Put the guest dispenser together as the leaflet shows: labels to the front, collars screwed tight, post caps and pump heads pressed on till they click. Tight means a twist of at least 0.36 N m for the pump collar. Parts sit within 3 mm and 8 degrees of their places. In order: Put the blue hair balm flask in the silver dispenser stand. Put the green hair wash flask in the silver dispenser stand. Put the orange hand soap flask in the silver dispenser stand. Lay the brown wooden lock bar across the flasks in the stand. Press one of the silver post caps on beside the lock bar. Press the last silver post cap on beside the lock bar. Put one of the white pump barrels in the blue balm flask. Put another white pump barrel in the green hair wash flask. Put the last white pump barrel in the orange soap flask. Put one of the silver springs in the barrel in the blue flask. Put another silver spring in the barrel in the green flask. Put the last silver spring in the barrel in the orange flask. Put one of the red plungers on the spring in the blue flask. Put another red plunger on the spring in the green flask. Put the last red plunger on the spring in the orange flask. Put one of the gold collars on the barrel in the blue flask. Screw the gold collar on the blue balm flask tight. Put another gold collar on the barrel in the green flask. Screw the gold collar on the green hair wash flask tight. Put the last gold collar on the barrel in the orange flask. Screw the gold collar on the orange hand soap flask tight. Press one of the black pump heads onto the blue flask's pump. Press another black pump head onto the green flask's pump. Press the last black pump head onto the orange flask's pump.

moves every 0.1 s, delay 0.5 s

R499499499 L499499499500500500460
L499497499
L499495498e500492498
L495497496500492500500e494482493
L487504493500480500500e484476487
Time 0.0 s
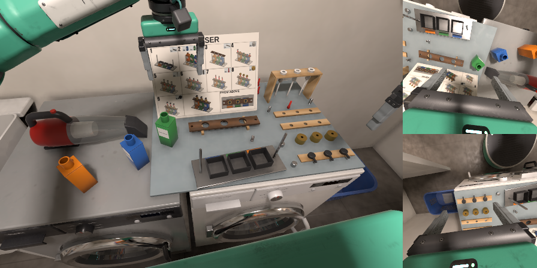C549 R615582330500600500402500479110e648508245 L484565355500600500402500480110e404536314

L480511491500470500500e479485487
L477517490500466499500e476498489
L476522489500464499500
L476523489500463500500
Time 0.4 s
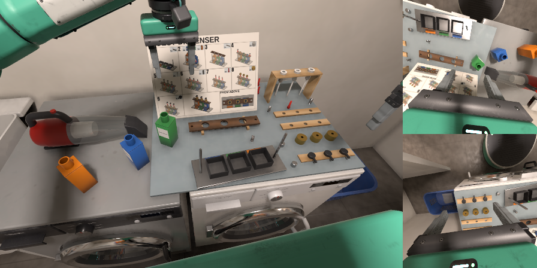C549 R615582330500600500402500479110e648508245 L484564355500600500402500479070e404534314

L476522489500462500500
L477521489501462500500
L476522489500463500500
L476522489500463500500e479505487
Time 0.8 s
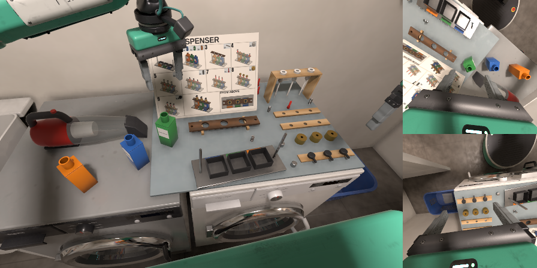C549 R615582330500600500402500479110e648508245 L476570352501600500420500440070e396528309

L476522489500462500500e481504487
L476521489500462500500e480509487
L477521489500463500500e480514488
L477522489500463500500
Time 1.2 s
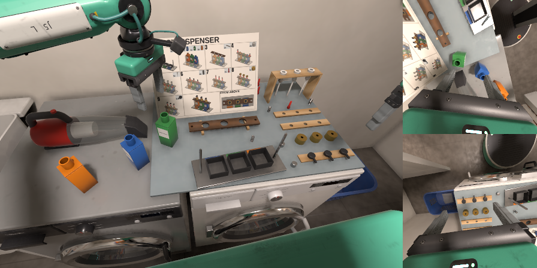C549 R615582330500600500402500479110e648508245 L466580348500600501464501407070e385531304

L477521490500463500500
L478520490500464500500
L483519491500472500500
L490518494500484500500
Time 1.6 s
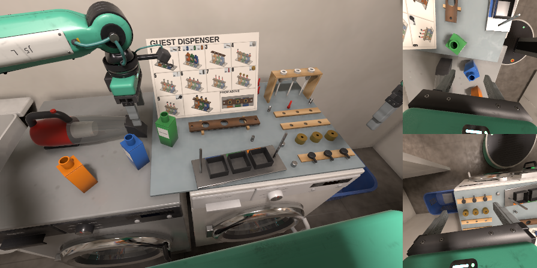C549 R615582331500600500402500479110e648508245 L456589344500600501518501402070e376534298

L494515497500494500500
L497508498
L499502499
L500500499500500500500
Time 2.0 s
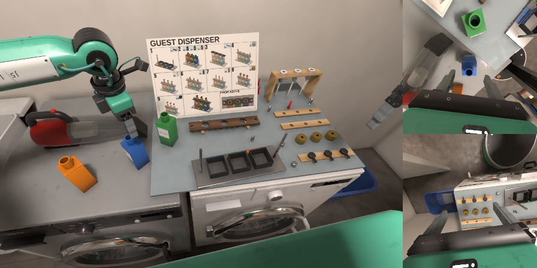C549 R615582331500600500402500479110e648508245 L447598340500600500565501424070e368539292

hold
hold
hold
hold
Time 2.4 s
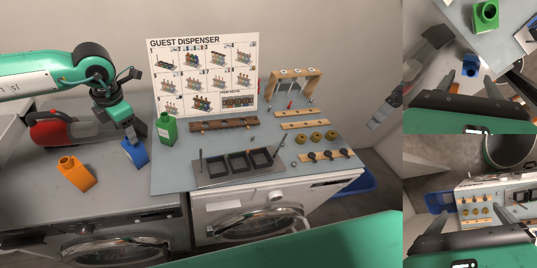C549 R615582331500600500402500479110e648508245 L446604339500600500572500431070e366542290

hold
L499498498
L498498497
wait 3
L500506499500498500500
L501513498500496500500
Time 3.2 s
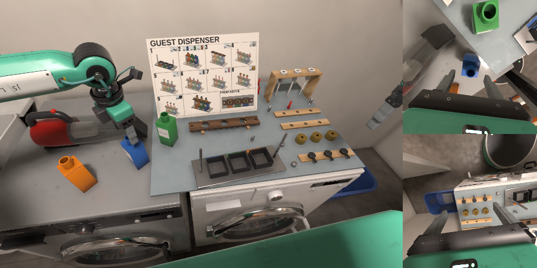C549 R615582331500600500402500479110e648508245 L446604339500600500572500431070e366542291

L500523498
L499529498
L499529498e501512503
L499524498
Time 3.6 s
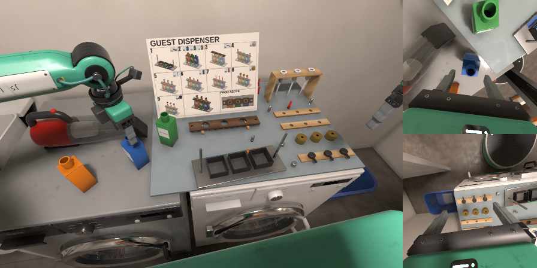C549 R615582331500600500402500479110e648508245 L445604339500600500572500431070e366542290

L500515499
L500507499
hold
L499500498
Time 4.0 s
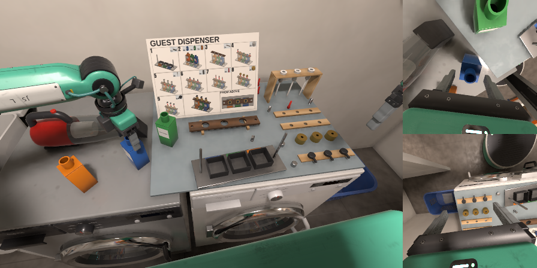C549 R615582331500600500402500479110e648508245 L446613339500600500574500433070e366546291

hold
hold
L499499499500500499468
hold
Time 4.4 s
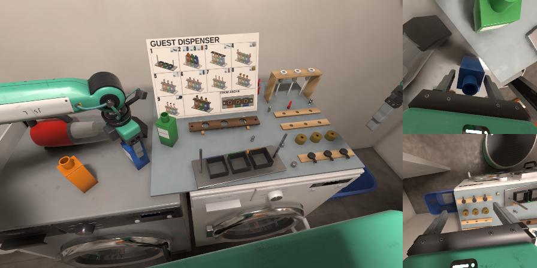C549 R615582331500600500402500479110e648509245 L446620339500600500574500433070e366549292

hold
hold
hold
L500496499
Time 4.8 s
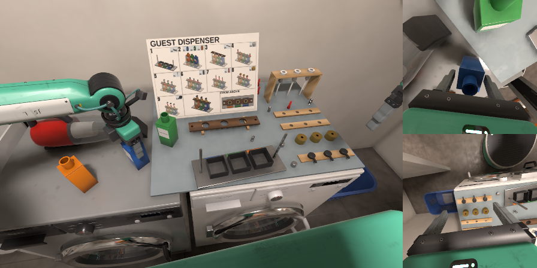C549 R615582331500600500402500479110e648509245 L446620339500600500574500433070e366549292

L501490499500501500500
L510477497501510500500
L521465495501521500500
L529458494500528501500
R500499498 L533456494500531500500
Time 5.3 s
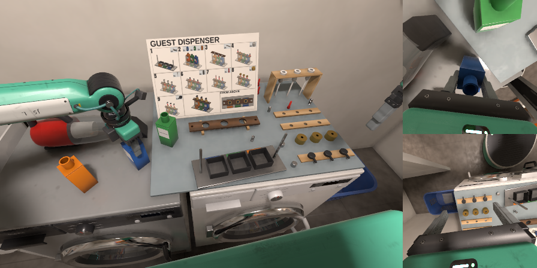C549 R615582331500600500402500479110e648509245 L446620339500600500574500433050e366550292

L534456494500532500500e523477515
L533457493500532500500e526477515
L533457493500533500500e527480515
L535459492500534500500e528483515
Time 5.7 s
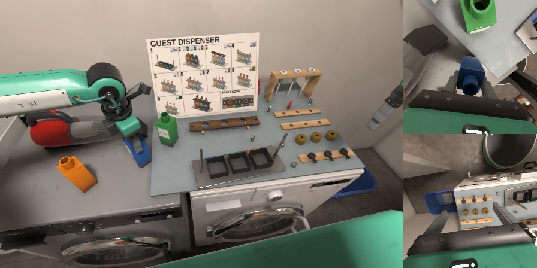C549 R615582331500600500402500479110e649509245 L450612338500600501564500423050e368546293

L537465492500535500500e531486516
L539472492500537500500e534490517
L540480493500538500500e535494517
L540486492500539500500
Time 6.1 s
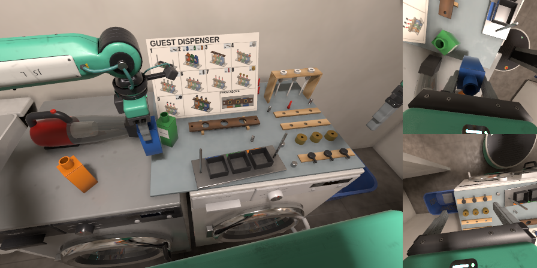C549 R615582330500600500402500479110e648508245 L464593336500600501522501403050e378536300

L540493492500539500500
L539497492500539499500
L535502492500538499500
L531507493500537500500
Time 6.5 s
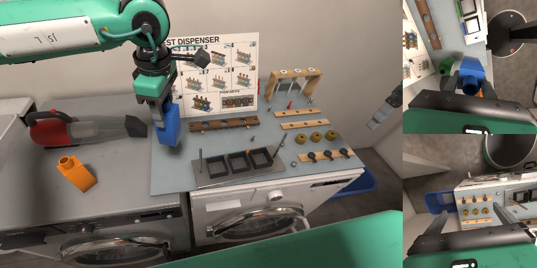C549 R615582330500600500402500479110e648508245 L480579333500600500471500404050e391529306

L528519494500530500500
L524530494500521500500
L515541496500511500500e513520507
L507547497501504499500
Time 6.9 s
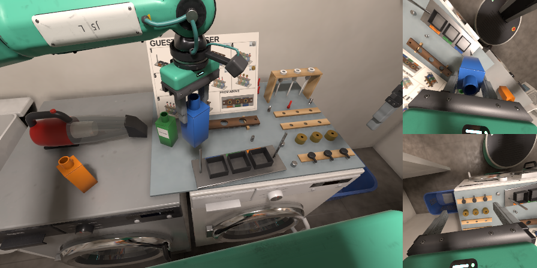C549 R615582330500600500402500479110e648508245 L497575330500600500423500436050e406530313

L501543498
L499533498
L499519499
L500508499500500500500
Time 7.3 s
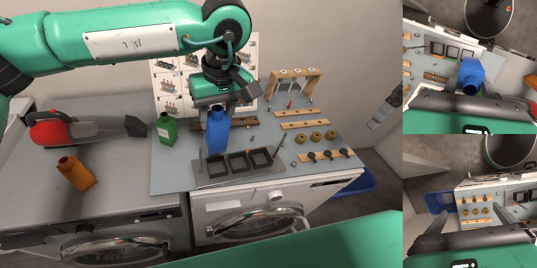C549 R615582330500600500402500479110e648508245 L510583328500600500403500474050e417536318

hold
L499499498
hold
hold
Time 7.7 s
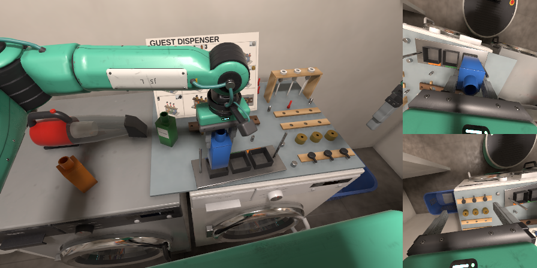C549 R615582330500600500402500479110e648508245 L512600327500600500402500478050e418544319

hold
hold
hold
L499501502
L499504505
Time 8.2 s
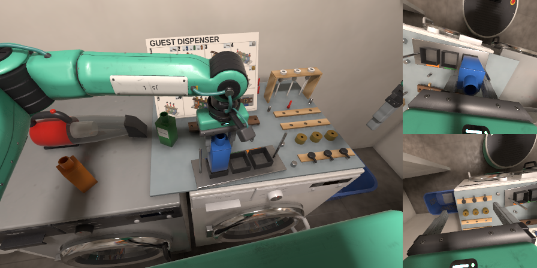C549 R615582330500600500402500479110e648508245 L512603327500600500402500478050e418546320

L500505504
L500505501
L499505499
L499506498
L499508499
L499511499
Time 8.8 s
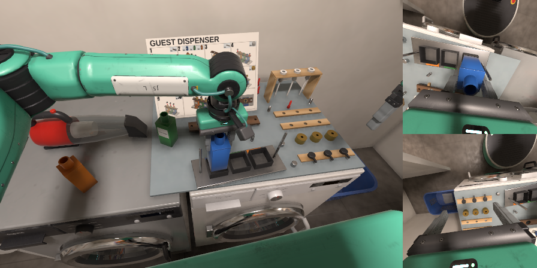C549 R615582330500600500402500479110e648508245 L512604329500600500402500478050e418546320

L499512499
L499511498
L499509498
L499506498
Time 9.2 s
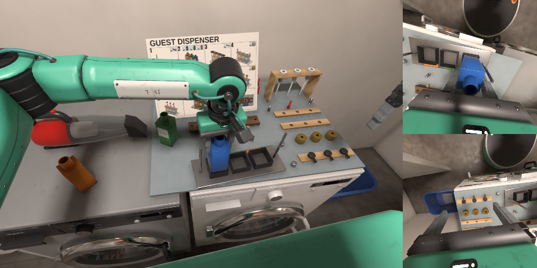C549 R615582330500600500402500479110e648508245 L512607329500600500402500478050e419548320

L499503499
hold
hold
L499499498
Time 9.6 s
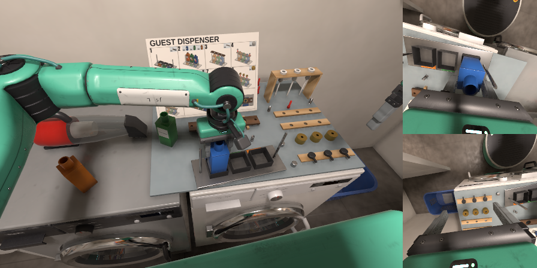C549 R615582330500600500402500479110e648508245 L512612329500600501403501478050e419551320

L499500498500500500514
L499500498500500500512
hold
hold
L500498499
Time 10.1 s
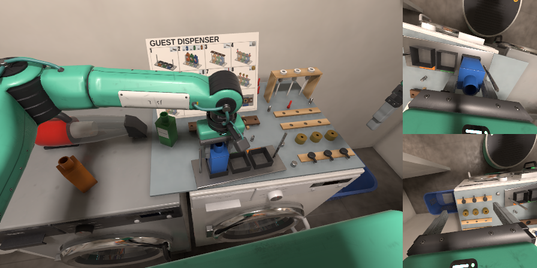C549 R615582330500600500402500479110e648508245 L512613329500600501403501478050e419552320

L500496500
L499490500
L499473500
L498459500500499500500
L494460503500491500500
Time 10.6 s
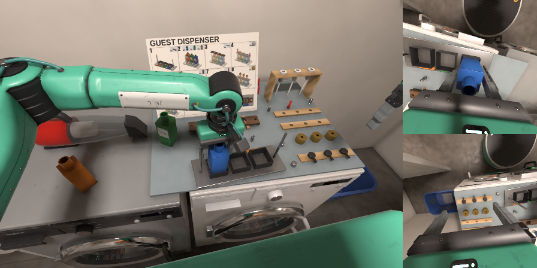C549 R615582330500600500402500479110e648508245 L512614329500600501403501478062e419552320

L488471507500482500500
L482484511500472500500
L478494514500465500500
L477500516500462500500
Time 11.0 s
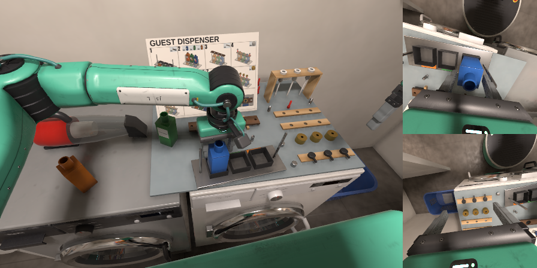C549 R615582330500600500402500479110e648508245 L512609329500600500403500478062e419549320

L477500516500462500500
L477499516500462500500
L477499516500462500500
L476499516501462500500
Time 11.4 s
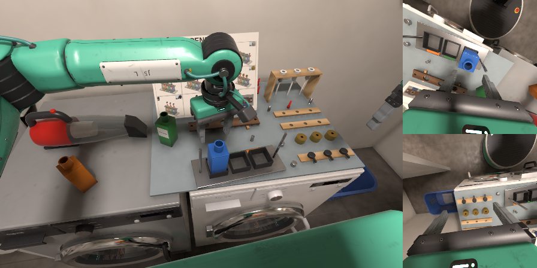C549 R615582330500600500402500479110e648508245 L508596333500600501411501455062e415542319

L477500516501462500500e486493494
L477499516500461500500e486494494
L477499516500462500500
L476500516500462500500
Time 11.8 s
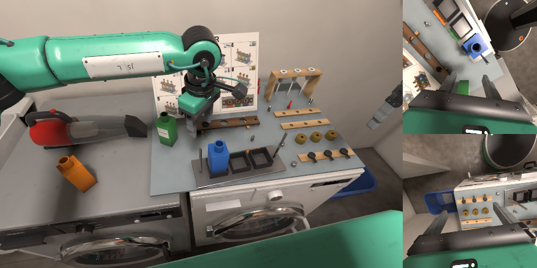C549 R615582330500600500402500479110e648508245 L498596340500600500448500414062e408541316

L477500516500462500500
L477499515500462500500
L477499516501462500500
L477499515501462500500
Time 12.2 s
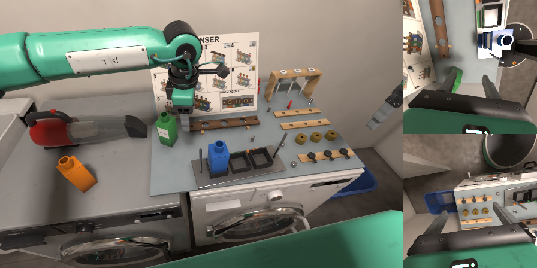C549 R615582330500600500402500479110e648508245 L489596347500600500502500400062e401539314

L480500514501464500500
L485505510500474500500
L490510506500486500500
L495509502
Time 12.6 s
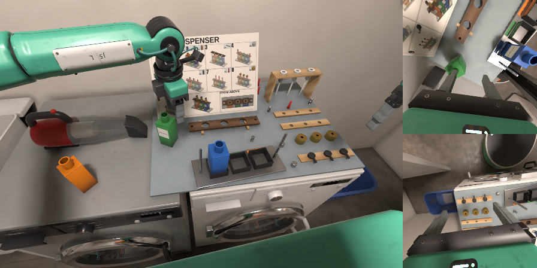C549 R615582330500600500402500479110e648508245 L479597354500600500555500417062e396539311

L498504499
L499501498500500500500
hold
hold
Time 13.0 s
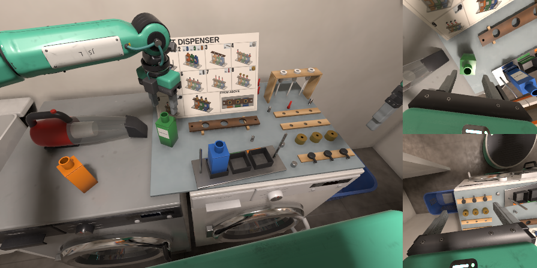C549 R615582330500600500402500479110e648508245 L471598361500600500588500453062e392539310

hold
hold
L500499499500500500508
hold
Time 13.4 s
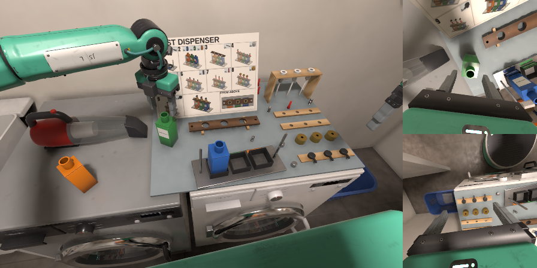C549 R615582330500600500402500479110e648508245 L470601361500600500590500457062e392541310

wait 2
L499503497501499500500
L499508495501497500500
L499517495500497500500
L499526497e501511502
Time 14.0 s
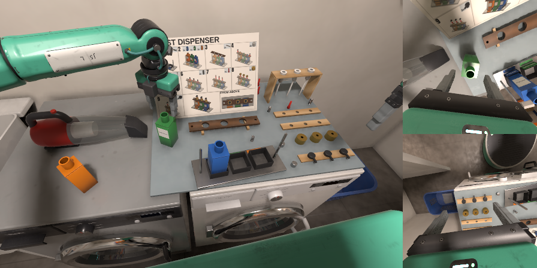C549 R615582330500600500402500479110e648508245 L470601361500600500590500457070e392541310

L499531499
L499528499
L499520498
L499510498
L499504499
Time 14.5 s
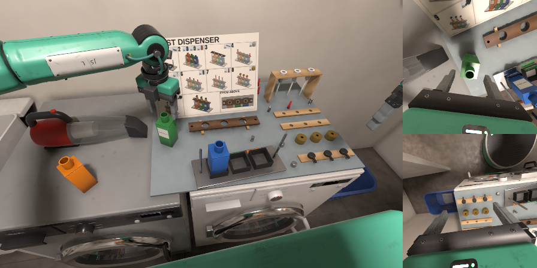C549 R615582330500600500402500479110e648508245 L470604360500600500592500460070e391542310

hold
hold
hold
L499499499500500500468
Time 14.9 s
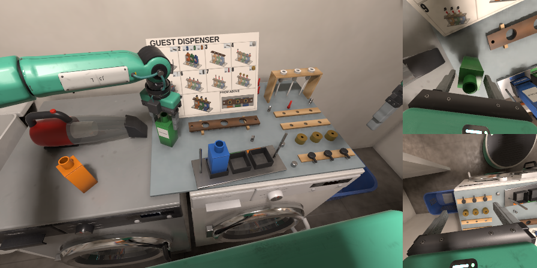C549 R615582330500600500402500479110e648508244 L470616360500600500592500460070e392547310

hold
hold
hold
L500497499
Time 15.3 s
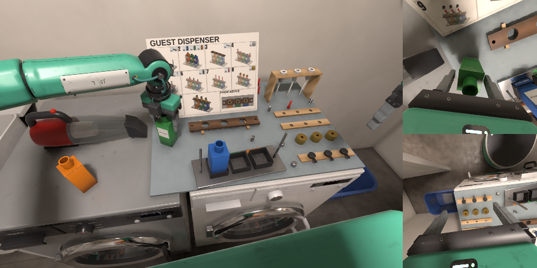C549 R615582330500600500402500479110e648508245 L470617360500600500592500460070e392548311

L500495499
L505486496501506500500
L513473492501517500500
L523462488500527500500
L528459486499533500500
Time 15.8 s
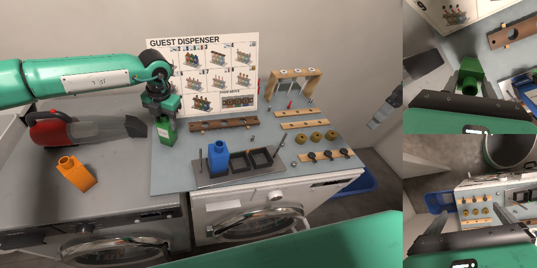C549 R615582330500600500402500479110e648508245 L470617360500600500592500460050e392548311

L530458485500536500500
L531458485500537500500
L531459484500537500500
L530461484500537500500
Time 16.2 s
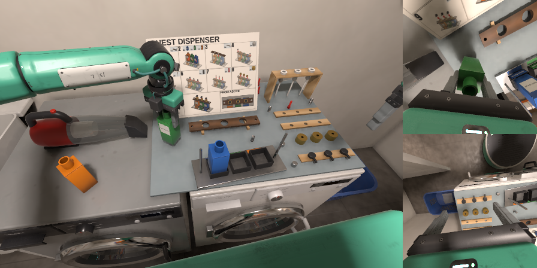C549 R615582330500600500402500479110e648508244 L474609358500600501584501446050e393545311

L530466484500537500500
L531472485500537500500e526488505
L531478485499538500500e527490505
L531483485500538500500e529495506
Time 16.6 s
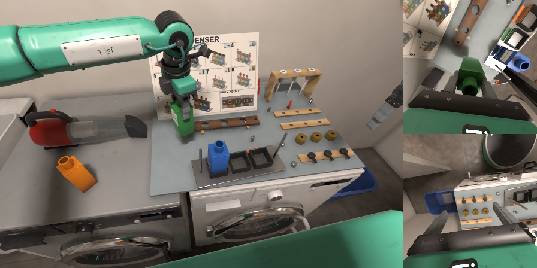C549 R615582330500600500402500479110e648508245 L487592353500600501545501411050e401538313

L531489484500537500500
L531493484500537500500
L530496485500537500500
L529499485500538500500
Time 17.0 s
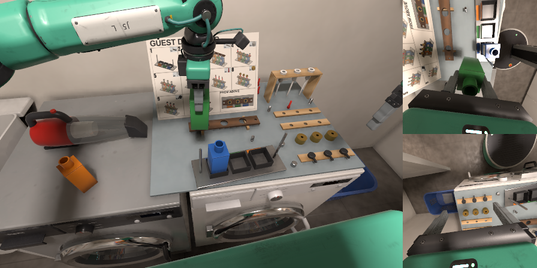C549 R615582330500600500402500479110e648508245 L500579346500600501492501400050e411532315

L526502486500538500500
L523506488500537500500
L521514489500532500500
L520526489500522500500
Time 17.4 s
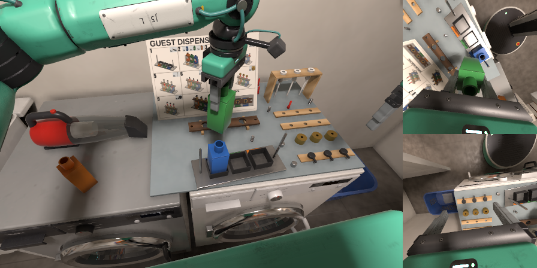C549 R615582330500600500402500479110e648508245 L514575340500600500441500420050e422530317

L516537491500512500500
L508545494500505499500
L502544497
L499537498
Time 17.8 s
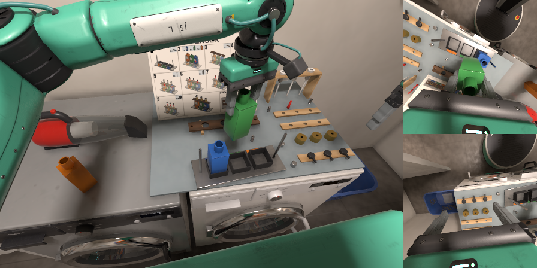C549 R615582330500600500402500479110e648508245 L525577335500600500407500462050e432533319

L499524498
L499511498
L499502499
hold
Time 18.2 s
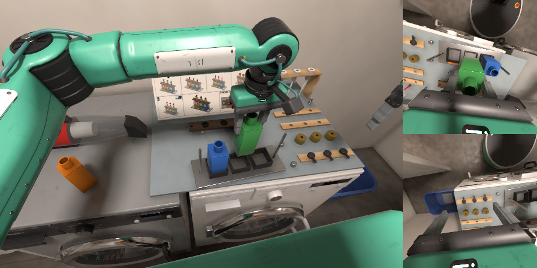C549 R615582330500600500402500479110e647508245 L530594333500600500403500478050e437542321

L499499499
hold
hold
hold
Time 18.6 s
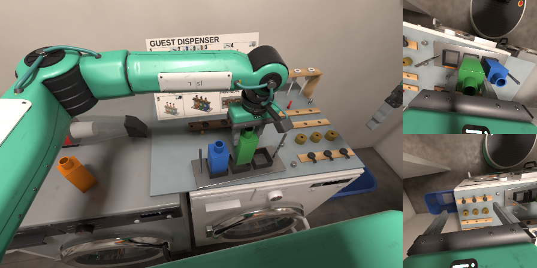C549 R615582330500600500402500479110e648508245 L531603333500600500403500477050e437548322

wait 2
L499501499500501500500
L499503499
L499505499
L499505499
L499506498
L499506498
L499508499
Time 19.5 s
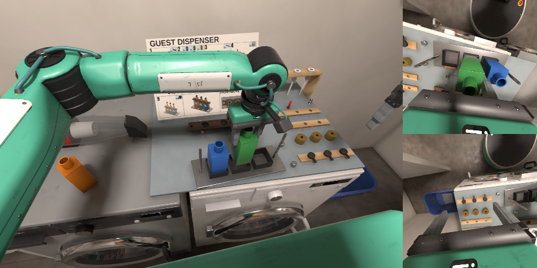C549 R615582330500600500402500479110e648508245 L530603333500600500402500478050e437548322

L499511499
L499512499
L499512499
L499510499
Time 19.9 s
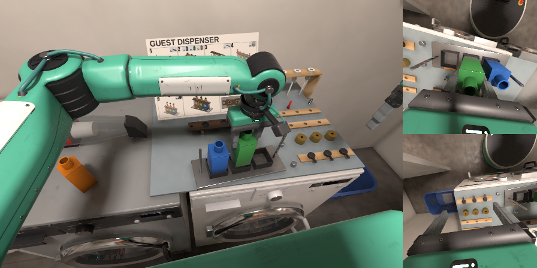C549 R615582330500600500402500479110e648508245 L530606333500600500402500478050e437550322

L499508498
hold
L499500499
hold
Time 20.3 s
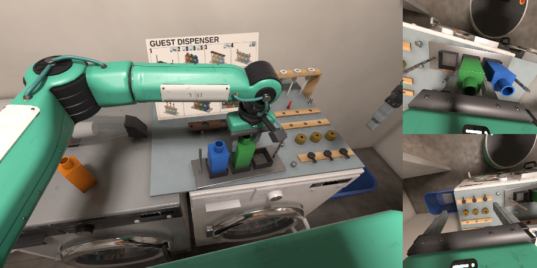C549 R615582330500600500402500479110e648508245 L530611333500600500402500478050e437552322

hold
L499499499500500500515
L499499499500500500513
hold
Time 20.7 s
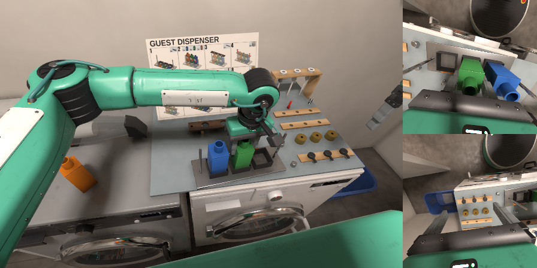C549 R615582330500600500402500479110e648508245 L530614333500600500402500478050e437554322

hold
hold
L500495499
L499488499
L499471498
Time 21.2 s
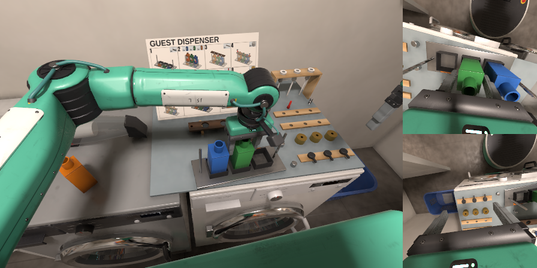C549 R615582330500600500402500479110e648508245 L530614333500600500402500478063e437554322

L498457498
L490454497500496500500
L481462496500489500500
L472478496500477500500
L467492496499467500500
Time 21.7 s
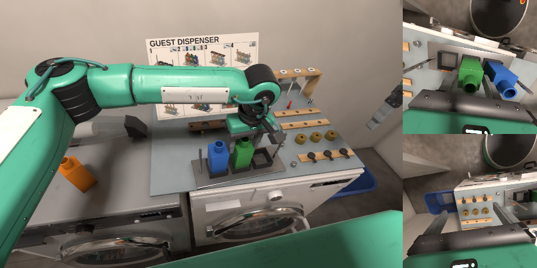C549 R615582330500600500402500479110e648508245 L530611333500600500402500478063e437553322

L461499495498461499500
L457500494499460499500
L455500494499460499500
L456500493499461499500
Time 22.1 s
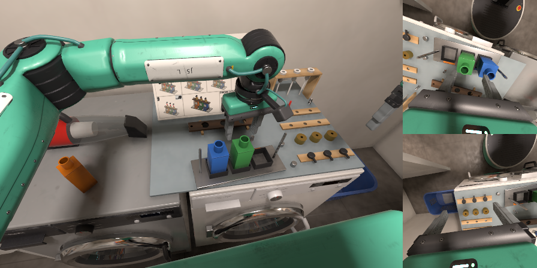C549 R615582330500600500402500479110e647508245 L525594332501600501405501467063e433544321

L456500494499461499500e458496486
L456500494500461499500e457494483
L456500494500460499500e458495481
L456500494500460499500
